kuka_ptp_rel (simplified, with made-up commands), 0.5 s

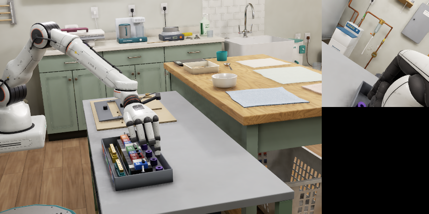R joints 41 40 85 -98 41 104, 587 -624 80, 11 -40 -91, 6 -91 40, 0, tips 30 62 114, 25 68 177, 9 62 105, -14 57 94, -32 55 85. Torso joints 405. Base. Camera 339 -1883 605, 20 94 -27, 97 -23 -5

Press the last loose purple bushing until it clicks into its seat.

PTP_REL {A1 0.18, A2 2.76, A3 0.21, A4 -6.06, A5 0.58, A6 6.32}
